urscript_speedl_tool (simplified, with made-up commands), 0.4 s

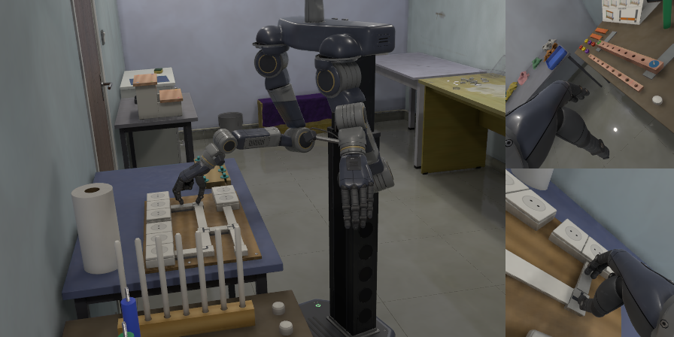R -256 726 1813, -12 99 -3, -98 -12 -17, 40, tips 15 20 123, 24 75 125, 6 75 125, -9 40 66, -21 39 60. L 197 556 1252, 0 100 0, 8 0 100, 96, tips 15 12 123, 21 -106 124, 4 -106 125, -13 -107 122, -28 -104 102. Base. Camera 772, -2 33 95, 100 6 0

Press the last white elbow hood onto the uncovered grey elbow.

right: speedl(in_tool([0.001, 0.004, -0.034, 0.01, 0.00, 0.01]), a=5)
right: rq_move(202)
right: set_thumb([-0.002, 0.027, -0.001])
right: set_index([0.000, -0.023, 0.000])
right: set_middle([0.000, -0.027, 0.000])
right: set_ring([0.000, 0.000, 0.000])
right: set_little([0.000, 0.000, 0.000])
left: speedl(in_tool([0.002, 0.000, 0.000, 0.00, 0.00, 0.00]), a=5)
left: rq_move(0)
left: set_thumb([0.000, 0.000, 0.000])
left: set_index([0.000, 0.000, 0.000])
left: set_middle([0.000, 0.000, 0.000])
left: set_ring([0.000, 0.000, 0.000])
left: set_little([0.000, 0.000, 0.000])
set_base([0.000, 0.000, 0.000])
